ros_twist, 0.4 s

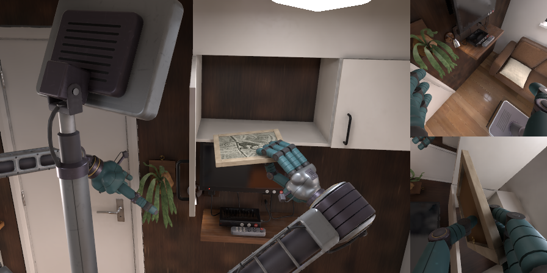R 667 -443 1597, 59 67 45, -41 -23 88, 0, tips 0 -17 231, 37 11 235, 0 11 234, -37 11 235. L 700 68 1359, 41 -58 -71, -79 -62 5, 202, tips 0 147 212, 37 -144 216, 0 -144 217, -37 -144 216. Camera -634 -286 2128, 94 6 -34, 7 -100 1

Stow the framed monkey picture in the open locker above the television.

right_twist: {linear: {x: 0.193, y: -0.079, z: 0.037}, angular: {x: 0.07, y: 0.25, z: -0.09}}
right_gripper: {position: 0.000}
right_thumb: {thumb_x: 0.000, thumb_y: 0.000, thumb_z: 0.000}
right_index: {index_x: 0.000, index_y: 0.000, index_z: 0.000}
right_middle: {middle_x: 0.000, middle_y: 0.000, middle_z: 0.000}
right_ring: {ring_x: 0.000, ring_y: 0.000, ring_z: 0.000}
left_twist: {linear: {x: 0.002, y: -0.002, z: -0.001}, angular: {x: 0.00, y: 0.00, z: 0.00}}
left_gripper: {position: 0.202}
left_thumb: {thumb_x: 0.000, thumb_y: 0.000, thumb_z: 0.000}
left_index: {index_x: 0.000, index_y: 0.000, index_z: 0.000}
left_middle: {middle_x: 0.000, middle_y: 0.000, middle_z: 0.000}
left_ring: {ring_x: 0.000, ring_y: 0.000, ring_z: 0.000}
